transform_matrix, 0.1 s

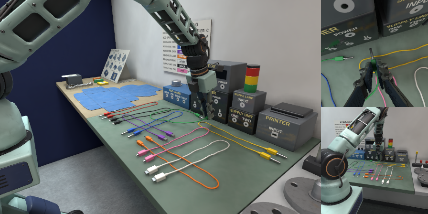R 687 -75 65, 33 1 -94, -2 -100 -2, 12. Base. Camera 131 -537 355, 54 77 -35, 81 -58 -3
matrix: 0.943 -0.024 0.333 0.687 -0.027 -1.000 0.006 -0.075 0.333 -0.015 -0.943 0.065; gripper: 0.012
base: 0.000 0.000 0.000

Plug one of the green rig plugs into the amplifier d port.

matrix: 0.942 -0.021 0.334 0.689 -0.024 -1.000 0.004 -0.075 0.333 -0.012 -0.943 0.061; gripper: 0.000
